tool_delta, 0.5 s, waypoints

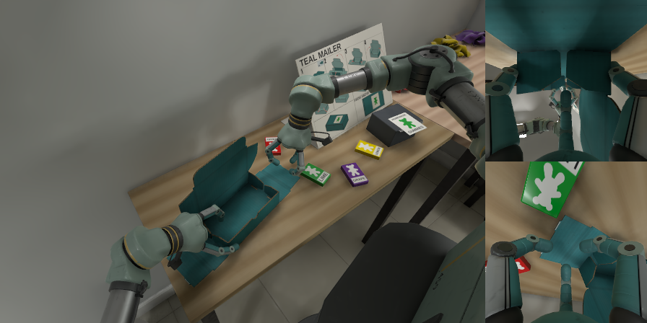R 110 634 552, -16 97 -17, -63 -23 -74, 44, tips 0 -30 133, 26 15 133, -26 15 133. L -83 623 363, 56 57 60, -83 41 38, 87, tips 0 72 145, 61 -43 147, -7 -4 138. Base. Camera 675, -3 74 67, 100 4 0

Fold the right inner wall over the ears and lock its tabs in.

R499494515501500504501t500500500i500500500m500500500 L504502503500500500485t500481503i477530503m499500501 B500500500
